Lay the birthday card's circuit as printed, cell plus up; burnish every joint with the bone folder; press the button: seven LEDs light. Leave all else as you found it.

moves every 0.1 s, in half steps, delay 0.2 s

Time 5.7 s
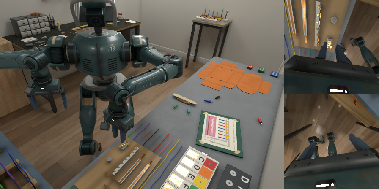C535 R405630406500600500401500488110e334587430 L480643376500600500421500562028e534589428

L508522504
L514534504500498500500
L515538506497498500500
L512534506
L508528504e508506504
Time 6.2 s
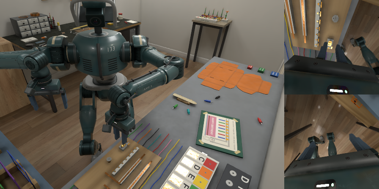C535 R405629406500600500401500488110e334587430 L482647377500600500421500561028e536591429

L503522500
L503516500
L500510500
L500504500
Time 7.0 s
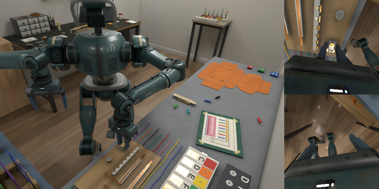C535 R405629406500600500401500488110e334587430 L484655378500600499421501561028e538594429

hold
L500500500500500500497
hold
L500500500500500500497
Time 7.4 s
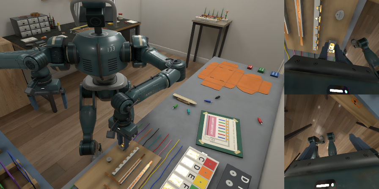C535 R405629406500600500401500488110e334587430 L484655378500600499421501561022e538594429

hold
L500500500500500500497
hold
L500500500500500500497
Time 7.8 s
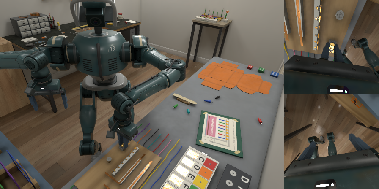C535 R405629406500600500401500488110e334587430 L484655378500600499421501561016e538594429

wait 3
L500482500500502500500
L504466499500506500500
L520458502500516500500
L542464505500526500500
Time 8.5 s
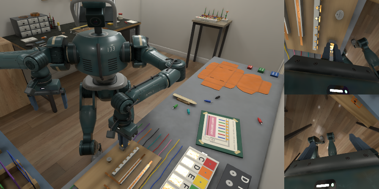C535 R405630406500600500401500488110e334587430 L484654378500600499421501561011e538593429

L569476509501534502500
L588486511500538500500e557496539
L600494512500538500500e559496545
L604498514500538500500
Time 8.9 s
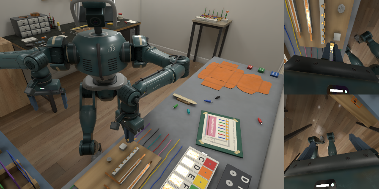C535 R405630406500600500401500488110e334587430 L492646379500600499433501574011e544591433

L605502516500540500500
L607502515500540500500
L605500513502540499500
L605500513502540499500e538500547
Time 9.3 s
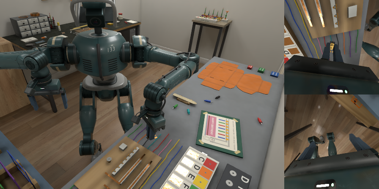C535 R405629406500600500401500488110e334587430 L514645382499600499457501590011e557591444

L605500513499540498500
L605500513499540498500
L607502515500540500500
L607500515500540500500
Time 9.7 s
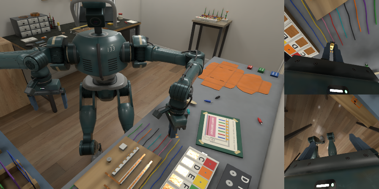C535 R405629406500600500401500488110e334587430 L537645384499600499484501599011e565592454

L604500514500540500500
L602500513499540498500e513500523
L591504511499536498500e509496518
L577508510499532498500
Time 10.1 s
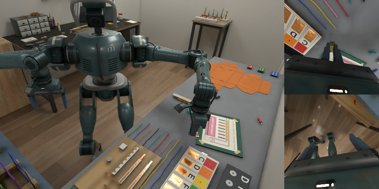C535 R405629406500600500401500488110e334587430 L559645387499600500513500599011e570595461

L552512507500524497500
L528512503502516499500
L513506500500508500500
hold
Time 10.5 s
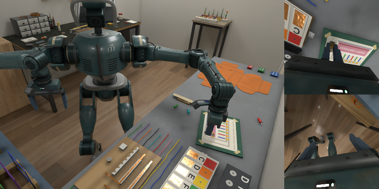C535 R405629406500600500401500488110e334587430 L575647390500600500535500594011e572595464

L500500500
hold
hold
hold
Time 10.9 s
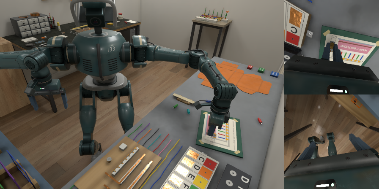C535 R405629406500600500401500488110e334587430 L577648390500600500539500592011e572595464

hold
L498512504
L498522507500498500500
L496530508
L496532508
L497528505
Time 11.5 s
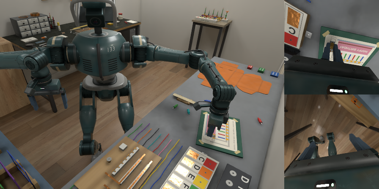C535 R405629406500600500401500488110e334587430 L576650390500600500538500592011e572596465

L497520503500498500500
L498514501
L501512502
hold
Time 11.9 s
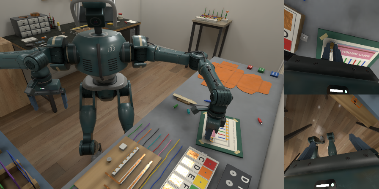C535 R405629406500600500401500488110e334587430 L576656391500600500538500593011e573598466

L500506500500500500514
hold
hold
hold
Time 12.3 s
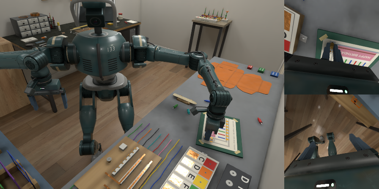C535 R405629406500600500401500488110e334587430 L576657392500600500537500593016e573598466

hold
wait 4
L500484500500500500508
L499466498500496500500
L486452496500486500500
